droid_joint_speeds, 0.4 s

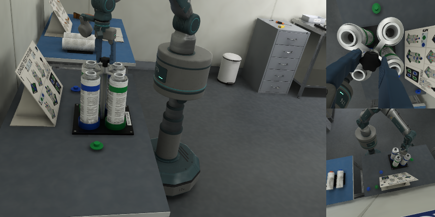R joints -22 40 77 1 61 154, 633 251 1072, 1 1 -100, 75 -66 0, 48. Torso joints 254. Base. Camera 1079 1515 1584, -48 -74 -48, -87 47 15

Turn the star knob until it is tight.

[0.00, 0.00, 0.01, -0.01, -0.01, 0.18, 0.58, 0.000, 0.000, 0.000, 0.000]
